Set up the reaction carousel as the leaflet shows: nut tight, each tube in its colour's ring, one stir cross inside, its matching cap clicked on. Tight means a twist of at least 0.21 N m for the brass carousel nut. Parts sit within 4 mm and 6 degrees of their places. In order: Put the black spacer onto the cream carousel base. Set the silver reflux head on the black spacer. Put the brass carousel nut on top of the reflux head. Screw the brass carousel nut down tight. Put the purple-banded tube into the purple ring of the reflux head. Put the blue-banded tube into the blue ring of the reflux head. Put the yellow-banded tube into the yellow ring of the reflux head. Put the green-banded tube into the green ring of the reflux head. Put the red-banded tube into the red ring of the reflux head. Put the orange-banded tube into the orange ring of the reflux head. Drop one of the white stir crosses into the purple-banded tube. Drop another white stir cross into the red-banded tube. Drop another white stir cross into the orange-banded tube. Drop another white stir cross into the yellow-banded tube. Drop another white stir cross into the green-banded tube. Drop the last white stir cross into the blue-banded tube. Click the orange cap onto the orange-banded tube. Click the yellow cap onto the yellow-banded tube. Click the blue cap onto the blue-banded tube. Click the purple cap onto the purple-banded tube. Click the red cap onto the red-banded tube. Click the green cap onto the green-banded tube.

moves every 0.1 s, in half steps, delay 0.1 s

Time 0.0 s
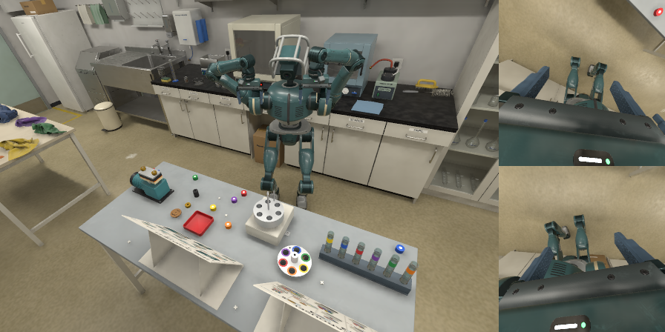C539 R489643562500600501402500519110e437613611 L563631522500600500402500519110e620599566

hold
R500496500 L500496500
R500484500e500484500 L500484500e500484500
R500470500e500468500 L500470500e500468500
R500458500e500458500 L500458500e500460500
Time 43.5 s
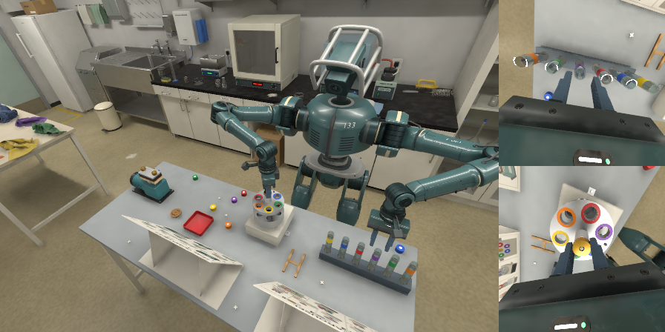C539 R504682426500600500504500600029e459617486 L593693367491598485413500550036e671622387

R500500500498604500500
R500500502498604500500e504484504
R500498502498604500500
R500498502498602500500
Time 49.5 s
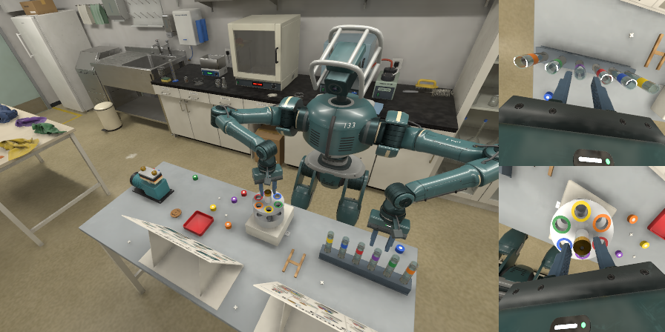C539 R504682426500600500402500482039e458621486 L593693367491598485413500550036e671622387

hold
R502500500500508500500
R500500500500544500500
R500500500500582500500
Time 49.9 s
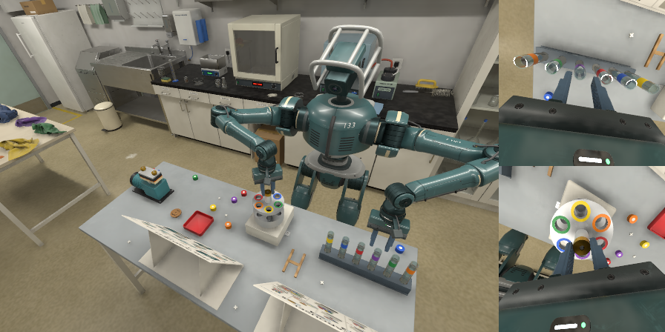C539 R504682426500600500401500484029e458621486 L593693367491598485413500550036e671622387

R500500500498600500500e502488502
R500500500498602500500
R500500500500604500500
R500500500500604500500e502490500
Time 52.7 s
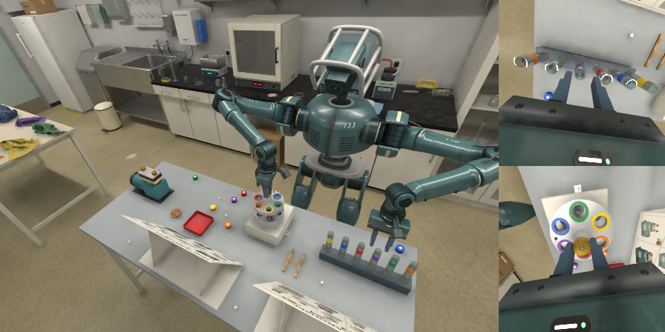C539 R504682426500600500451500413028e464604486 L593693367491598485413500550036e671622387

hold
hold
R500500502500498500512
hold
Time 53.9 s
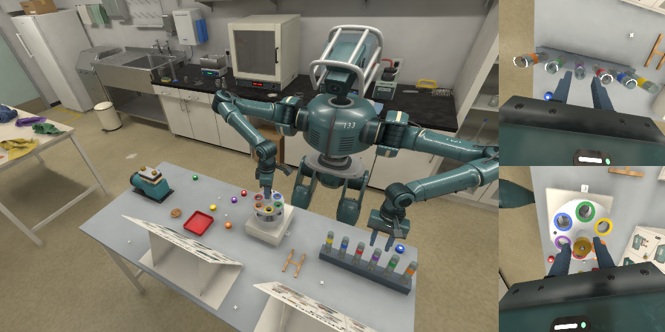C539 R504682427500600500491500400040e463606486 L593693367491598485413500550036e671622387

R500502500500398500500
R500500500500398500500e496512500
R500500500500396500500
R500500500500396500500
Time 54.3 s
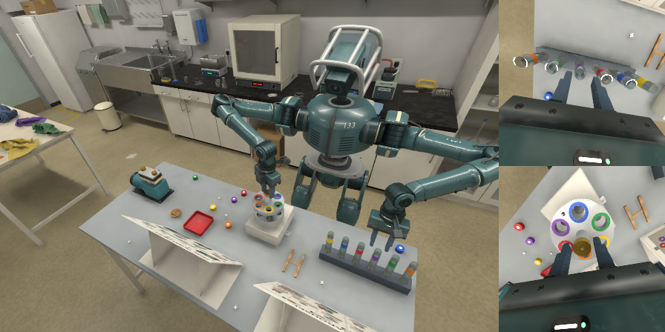C539 R504682426500600500571500430040e461610486 L593693367491598485413500550036e671622387

R500502500502396500500
R500500500502396500500e498508498
R500500500500398500500
R500500500500398500500
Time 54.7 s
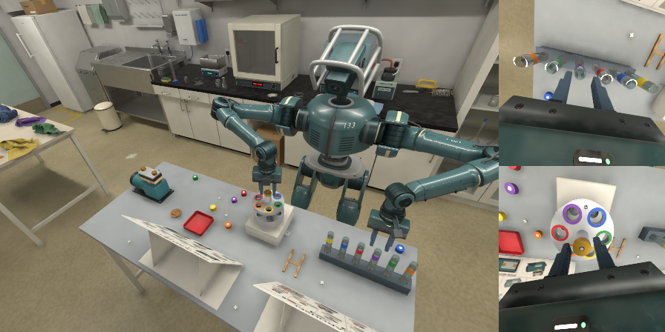C539 R504682426500600501600500492040e460612486 L593693367491598485413500550036e671622387

R500500500500396500500
R500500500500396500500e498506500
R500500500500396500500
R500500500500396500500
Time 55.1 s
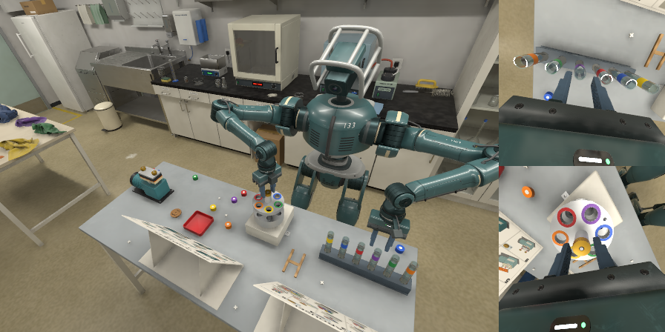C539 R504682427500600500576500564040e459615486 L593693367491598485413500550036e671622387

R500502500502398500500
R500502500502398500500e498504500
R500500500500396500500
R500500500500396500500
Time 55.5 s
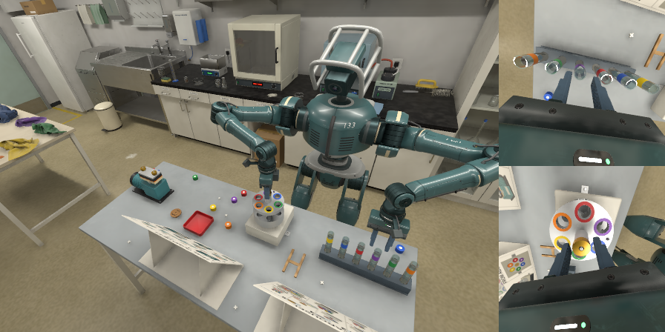C539 R504682427500600500509500600040e459617486 L593693367491598485413500550036e671622387

R500500500500396502500
R500500498500396502500
R500500500502404500500e500504498
R500500500502442500500
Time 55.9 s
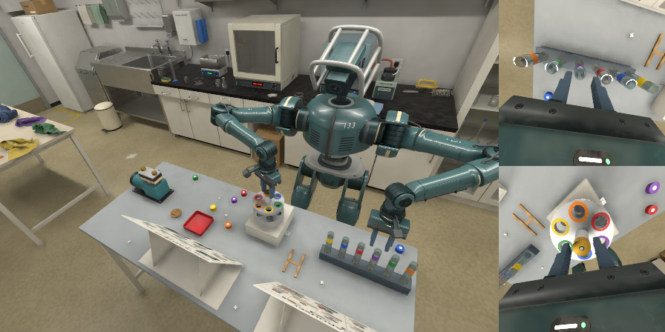C539 R504682426500600500435500576040e458620486 L593693367491598485413500550036e671622387

R500500500500480500500
hold
hold
R500500500500500500460
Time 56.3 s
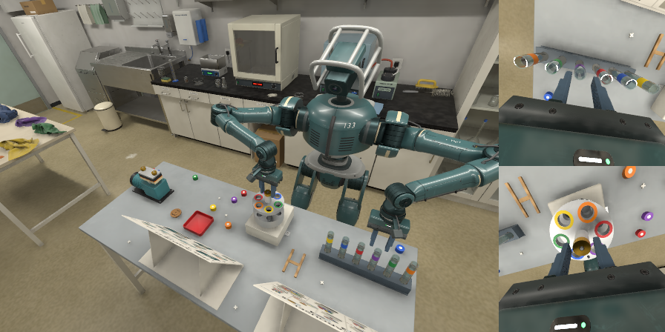C539 R504682426500600500418500557040e458620486 L593693367491598485413500550036e671622387

hold
hold
hold
R500500500500508500500 L500504500
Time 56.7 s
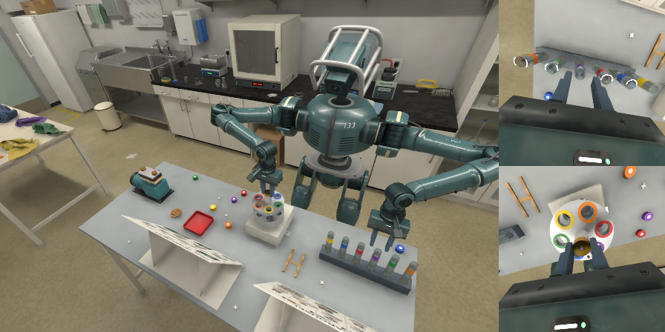C539 R504682426500600500417500556029e458620486 L593693367491598485413500550036e671622387

R500500500500542500500 L500520494
R500500500500578500500 L502538490
R500500500500594500500e502490500 L502544492
R500500500498598500500 L500540498
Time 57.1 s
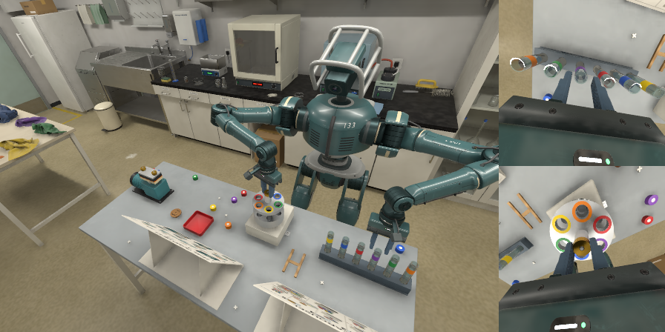C539 R504682426500600500439500579028e458620486 L593698366491599485413500549036e670624386

R500500500498598500500 L500524500
R500500500498598500500e502488502 L500508500
R500500500498598500500
R500500500498598498500
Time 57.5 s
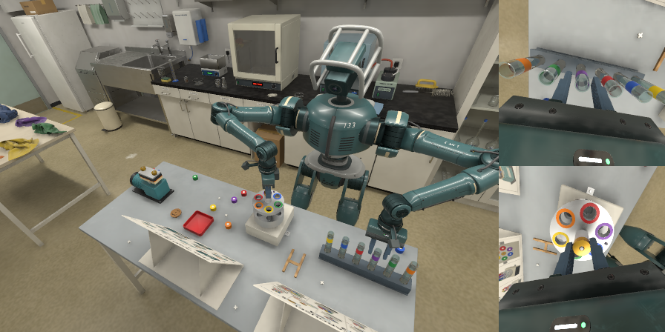C539 R504682426500600500508500600028e459617486 L593703366491598485413500550036e669625385

R500500500498598498500e502490504
R500500502498598500500
R500500502500598500500
R500500502500598500500e504488500
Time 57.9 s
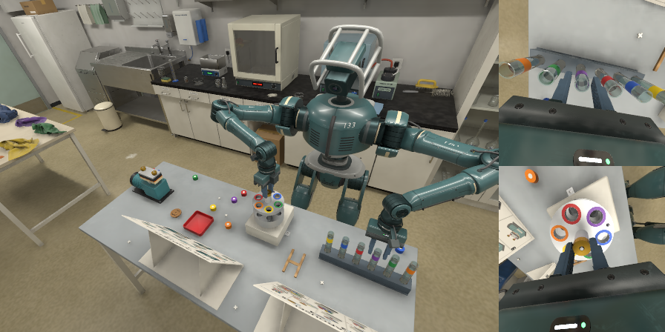C539 R504683426500600500573500568028e459615486 L593703366491598485413500549036e669625385

R500500502500598500500
R500500502500598500500
R500500500500598500500
R500500500500598502500e506484498
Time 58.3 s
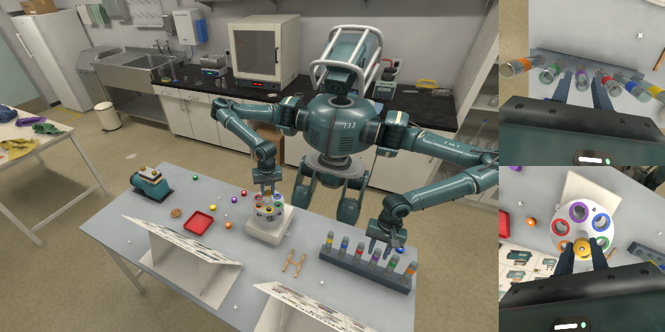C539 R504683427500600500600500500028e460613486 L593703366491598485413500549036e669625385

R500500500500598502500
R500500500500592500500
R500500500500558502500
hold
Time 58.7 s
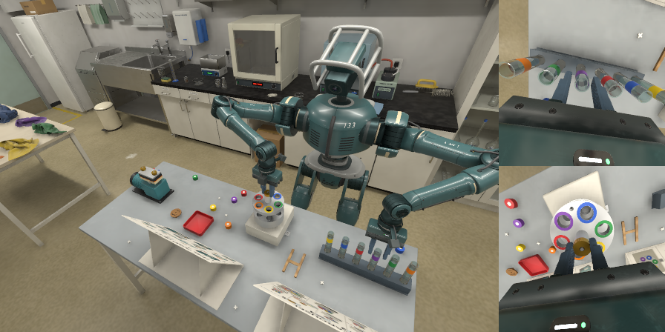C539 R504683426500600500572500430027e461611486 L593703366491598485413500549036e669625385

hold
R500500500500504500500
hold
R500500500500502500515 L500500500500500500481
hold
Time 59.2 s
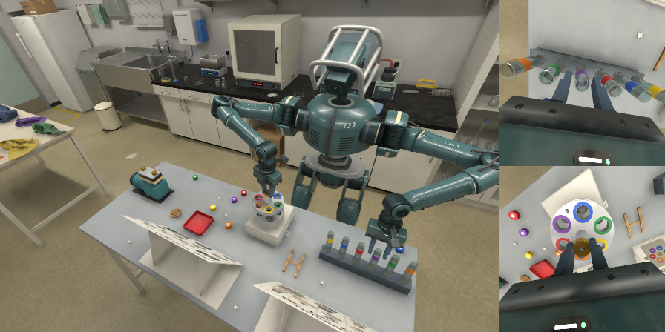C539 R504683427500600500570500428027e461611486 L593703366491598485413500549036e669625385

hold
hold
R500496500 L500496500
R500482500500502500500e504486504 L500480500
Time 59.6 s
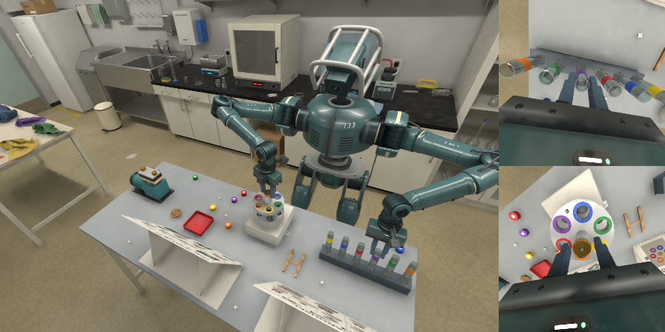C539 R504683427500600500569500428042e461611486 L593703366491598485413500549023e669625385

R496464500500504500500 L500456500500500500492
R478452507500508500500 L500430500
R456448513500514500500 L498412500500502500500
R435452518500520500500 L498402500500504500500
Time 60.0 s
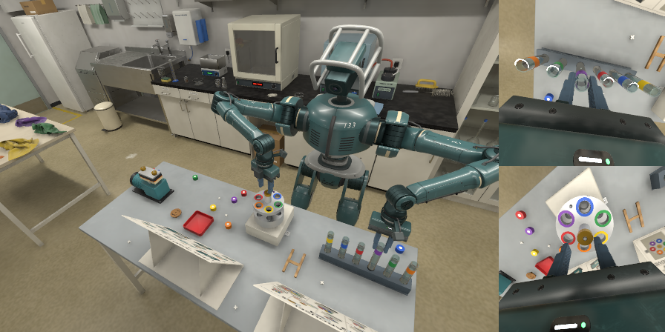C539 R500674427500600500566500425042e461608489 L593692366491598485413500550023e671623386

R423460522500522500500 L496398502500504500500e504464512
R415468524500522500500 L490396508500504498500e492458508
R413472524500520500500 L480398515500506498500e482456504
R417474524502520502500 L465408527500506500500e472456499
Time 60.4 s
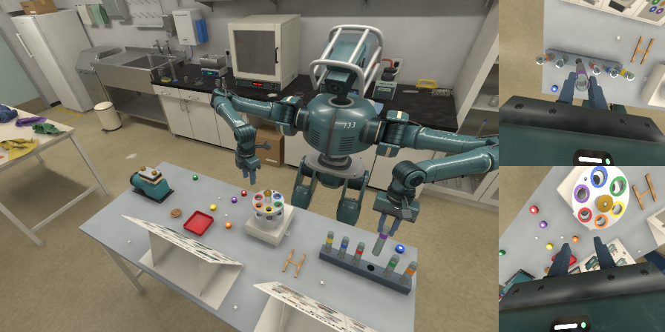C539 R483666432501600500552499415042e458609502 L592669367491598485415500553023e671616389

R423476522502520502500 L453418539500504500500e458450497
R439480518500516500500 L439436548500504500500
R458486513500510500500 L428454558500506500500
R478492505 L422472564500506500500
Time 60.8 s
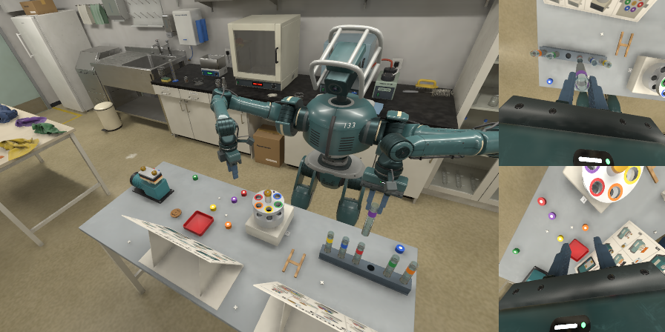C539 R467660437501600500541500409042e457612511 L578652379491598485418501557023e659603388

L420486566500504502500e422456496
L420496566500506502500e418460500
L418500566500506500500e414466502
L418504568502506500500e410472506
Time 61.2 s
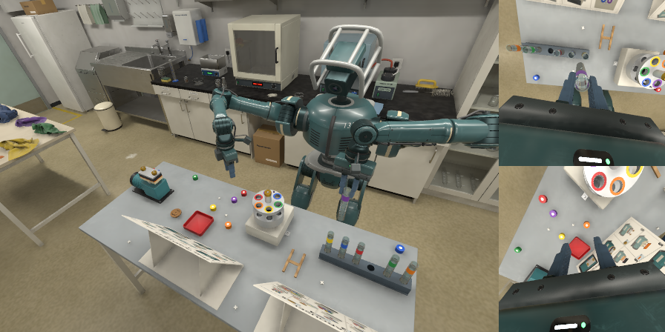C539 R467660437500600500540500408042e457612512 L563650392490598485420501560023e646596387

L418502568500506502500e410476512
R500500500 L418502568500506502500e407480517
L418502568e407482521
L418502566500504502500e407486527
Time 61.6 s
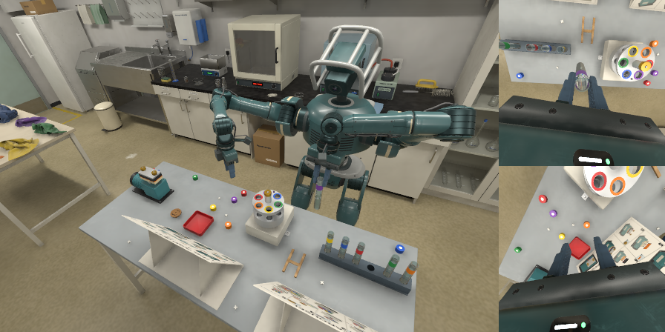C539 R467660437500600500540500409042e457612512 L543651409490599486422501563023e619589391

L418500566500506502500e409490534
L420502568500506500500e411496538
L418502568500506500500e413500544
L418502568500506502500
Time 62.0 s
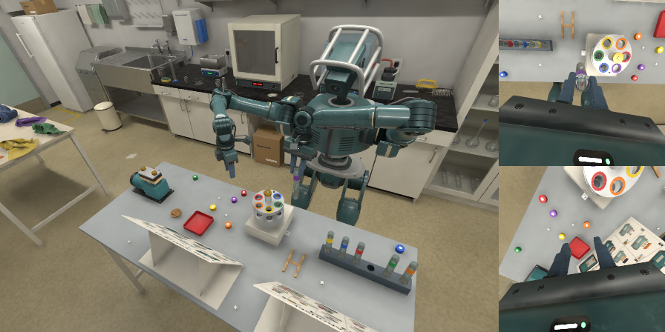C539 R467660437500600500540500409042e457612512 L525651424489599487425501566023e599588400

L420504566500506502500
L422510564500506502500
L426518560500506502500
L447526543
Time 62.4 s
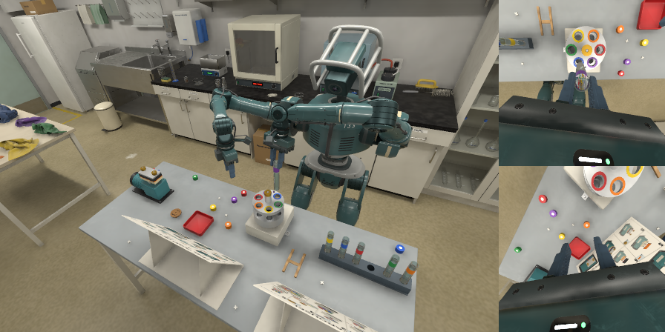C539 R467660437500600500540500409042e457613512 L510653437489599487427500569023e586590409

L469530523500502502500
L488520508500502500500
hold
hold
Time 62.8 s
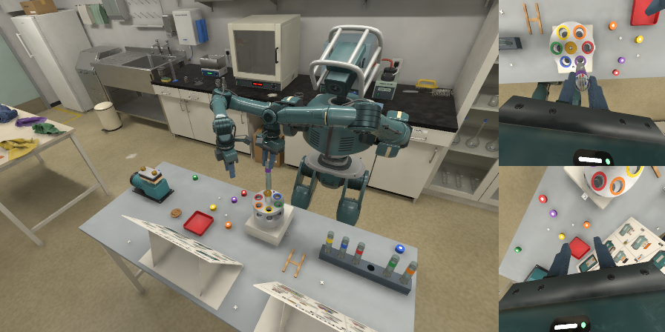C539 R467660437500600500540500409042e457613512 L504658442488599488429500570023e577594414

hold
L500506496502500500500e502496500
L502510494e502500496
L502506496502500498500e502504494
hold
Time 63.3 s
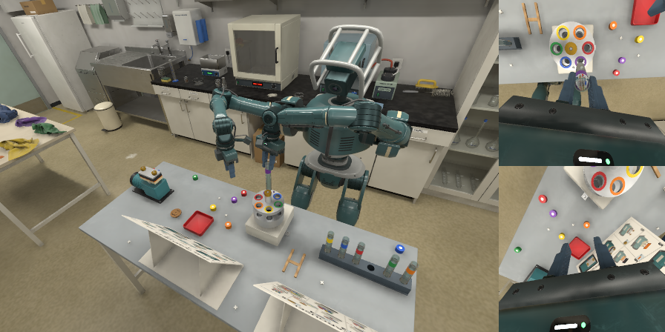C539 R467660437500600500540500409042e457612512 L504659441488599488429500570023e578594414

hold
hold
L492504492
L486508486
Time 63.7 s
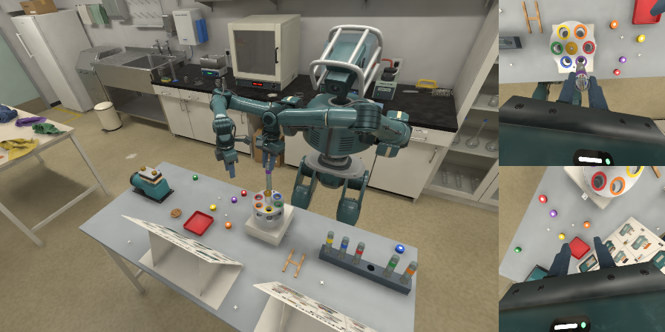C539 R467660437500600500540500408042e457612512 L505659441489599489429500570023e577595413

L490512490
L496512496
L500510500
L500510500
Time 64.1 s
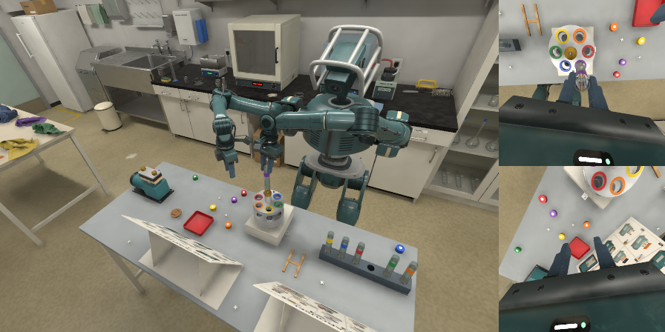C539 R467660437500600500540500409042e457612512 L502661439489599489429500570023e576597413

L500512500
L500516500
L500508500
hold
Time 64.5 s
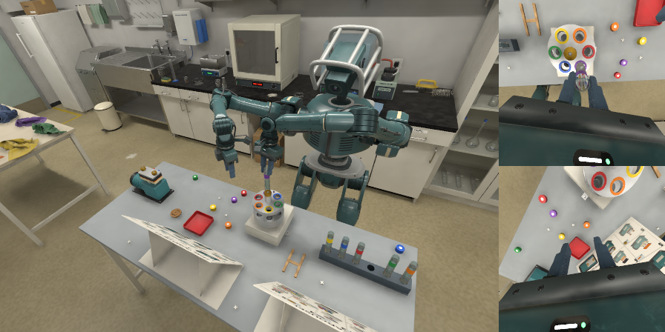C539 R467660437500600500540500409042e457613512 L502664439489599489429500570023e576598413

hold
hold
L500520500
L498540500
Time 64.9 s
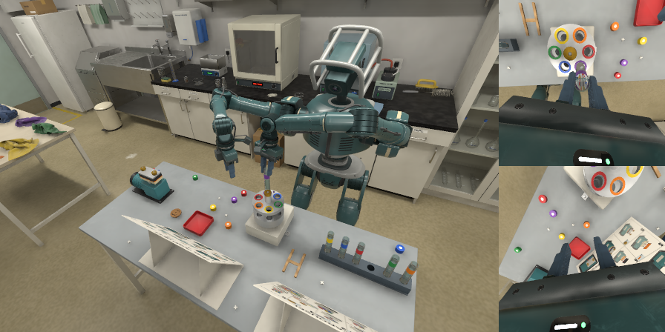C539 R467660437500600500540500409042e457612512 L502664439489599489429500570023e576598413

L498548500
L500544500
L500530500
L500518500
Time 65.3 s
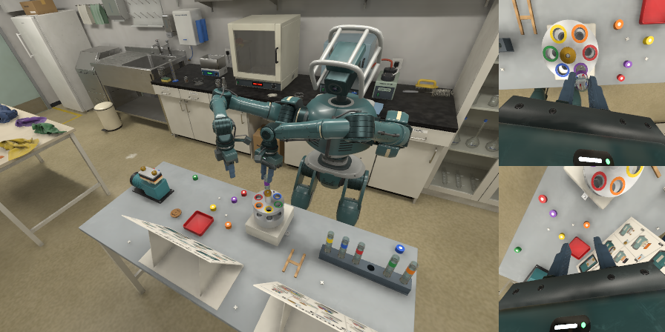C539 R467660437500600500540500409042e457612512 L502674439489599489429500570023e574602412

L500510500
L500510500
L500510500
L500510500
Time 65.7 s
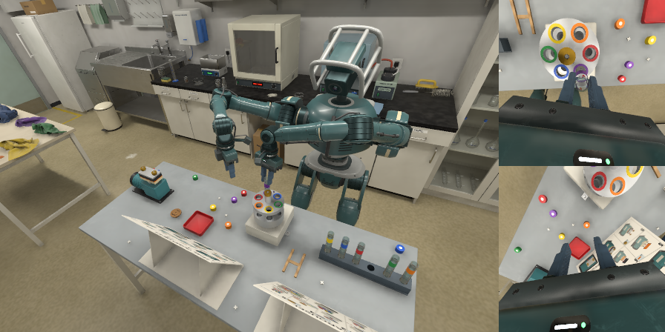C539 R467660437500600500540500409042e457612512 L502677439489599489429500570023e573603412

L500506500
hold
hold
L500514500
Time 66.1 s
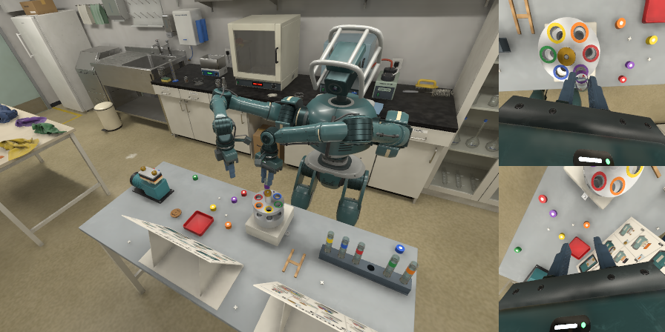C539 R467660437500600500540500409042e457612512 L502678439489599489429500570023e573604411

L500526500e496506502
L500526500e496506502
L500518500e498504500
hold
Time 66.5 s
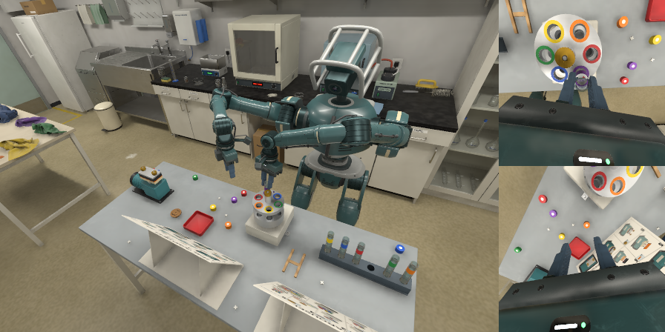C539 R467660437500600500540500409042e457612512 L502682439489599489429500570023e572605412

hold
hold
hold
L500490500
L500472500
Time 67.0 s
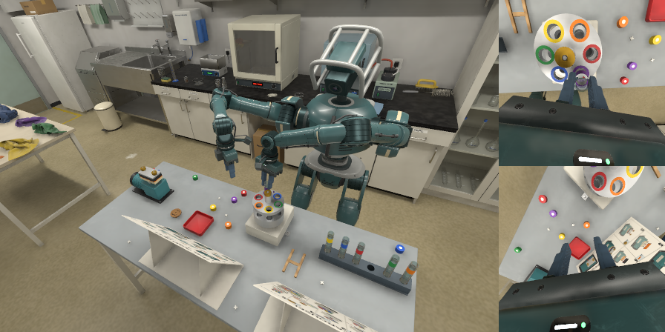C539 R467660437500600500540500409042e457612512 L502682439489599489429500570023e572605412

L500458498
L500456498
L500458500
L500458500
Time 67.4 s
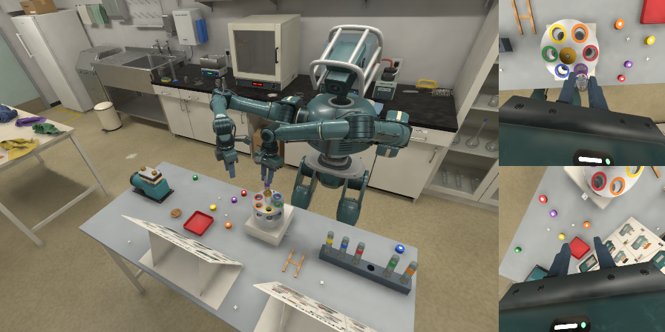C539 R467660437500600500540500408042e457612512 L502673439489599489429500570023e574601412

L500458502
L500458500
L500458500
L502460502
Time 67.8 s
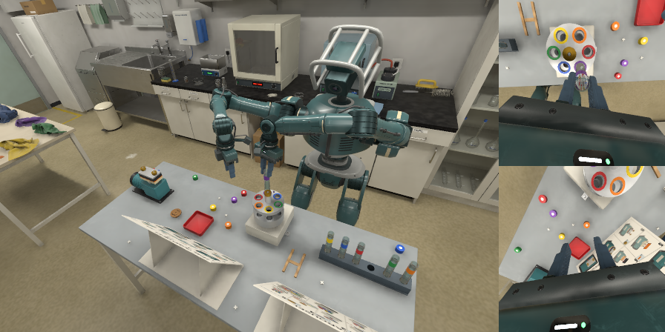C539 R467660437500600500540500409042e457612512 L502664439489599489429500570023e575599412

L508470508
L514482514
L512492512
hold
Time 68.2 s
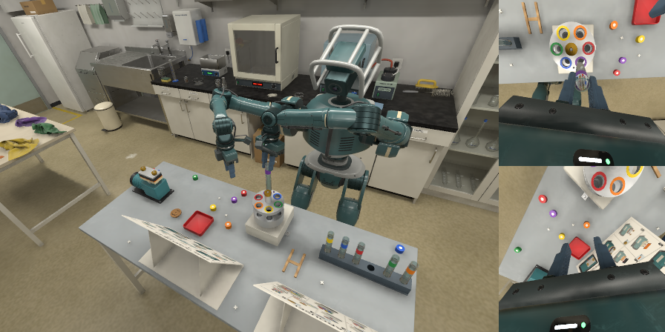C539 R467660437500600500540500409042e457612512 L504659441489599489429500570023e577596413

hold
hold
L490506492
L484512486
L488514488
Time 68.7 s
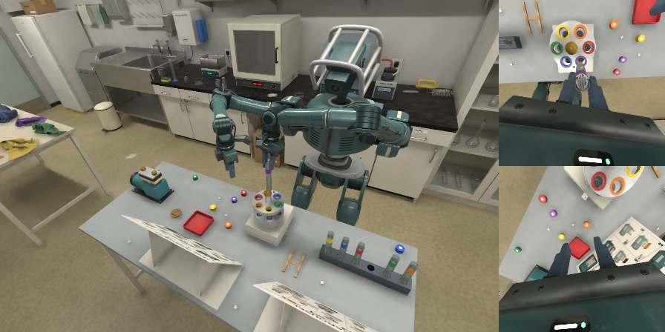C539 R467660437500600500540500409042e457612512 L504659441489599489429500570023e577596413

L496512496e500500502
L500510500
L500510500
L500512500
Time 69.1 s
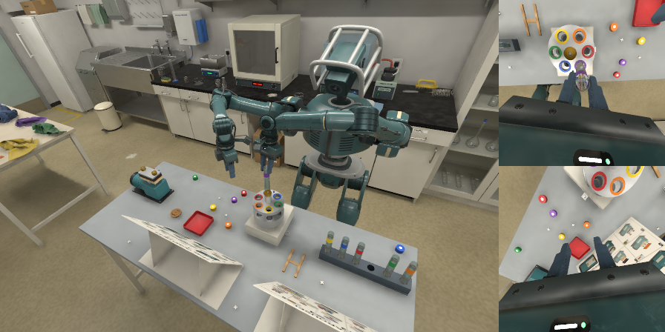C539 R467660437500600500540500409042e457613512 L502662439489599489429500570023e576597413

L500510500
L500506500
hold
hold
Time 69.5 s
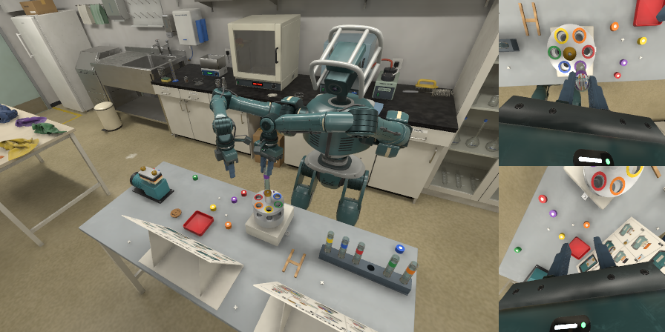C539 R467660437500600500540500409042e457612512 L502664439489599489429500570023e576598413

hold
L500520500
L500540500
L500548500
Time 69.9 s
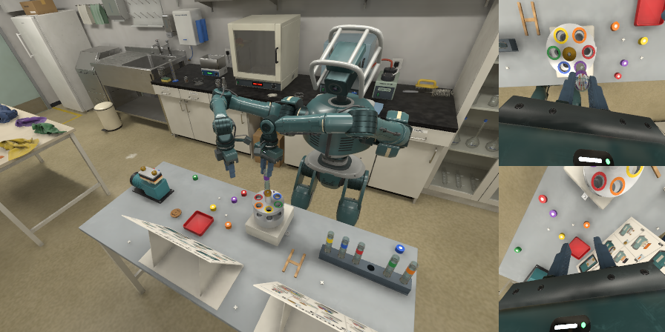C539 R467660437500600500540500409042e457612512 L502668439489599489429500570023e575599413

L500544500
L500530500
L500518502
L500512500
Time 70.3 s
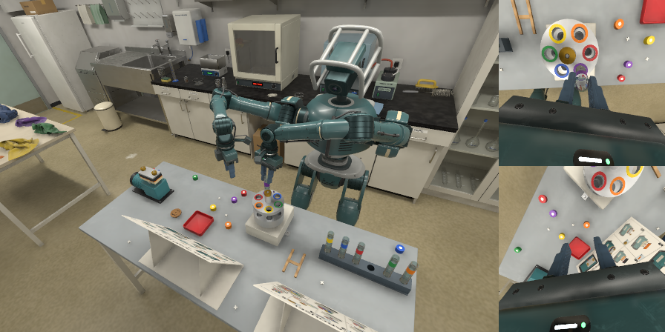C539 R467660437500600500540500409042e457612512 L502675439489599489429500570023e573602412

L500510500
L500510500
L500510500
hold
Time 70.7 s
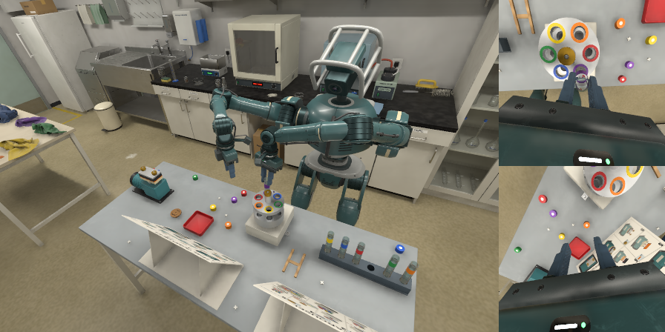C539 R467660437500600500540500409042e457612512 L502677439489599489429500570023e573603412

hold
hold
L500514500
L500528500
L500526500
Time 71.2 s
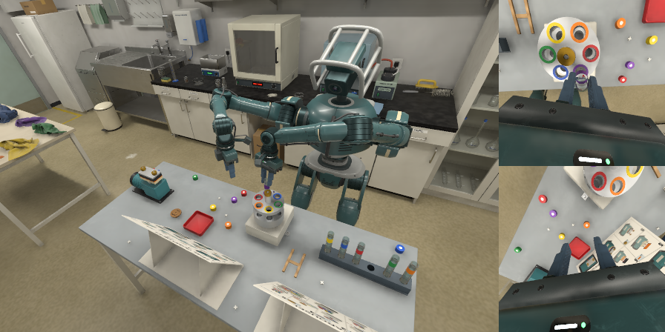C539 R467660437500600500540500409042e457613512 L502680439489599489429500570023e572605412

L500518500
hold
L500508500
hold
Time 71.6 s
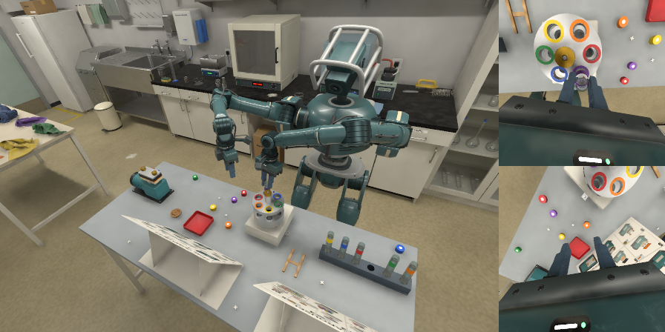C539 R467660437500600500540500409042e457612512 L502682439489599489429500570023e572605412

hold
L500490500
L500474500
L500460500e510478504
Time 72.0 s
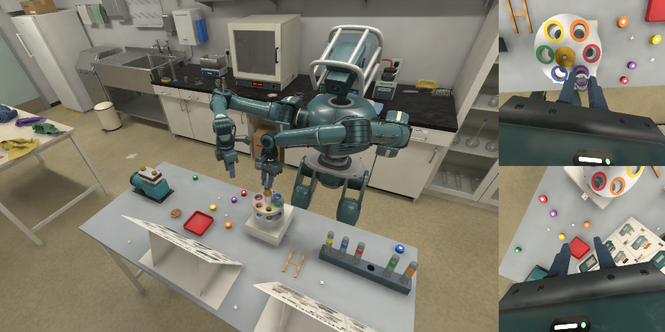C539 R467660437500600500540500409042e457613512 L502681439489599489429500570023e572605412

L500456500e510476506
L500456500
L498458500
L500458500
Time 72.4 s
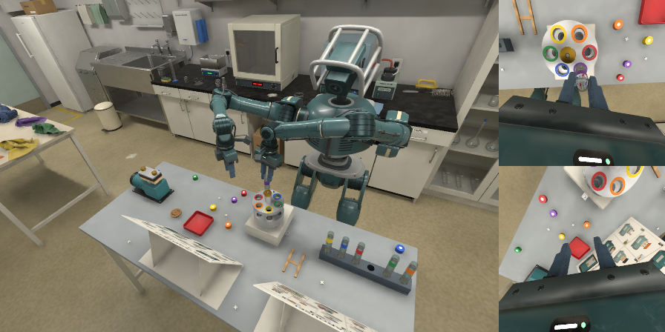C539 R467660437500600500540500408042e457612512 L502672439489599489429500570023e574601412

L500458500
L500458500
L502460502
L508470508
